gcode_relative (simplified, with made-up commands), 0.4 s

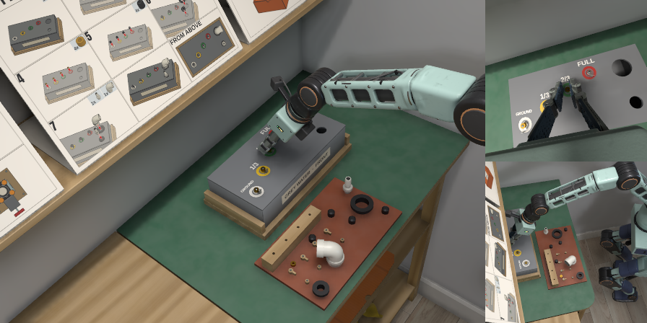R 706 244 920, 50 18 -85, 34 -94 0, 17. Base. Camera -160 704 1871, 64 -28 -71, -49 -87 -10

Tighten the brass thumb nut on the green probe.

G91 G1 X0.6 Y0.7 Z-0.2 A0.0 B0.0 C6.9 S16.1
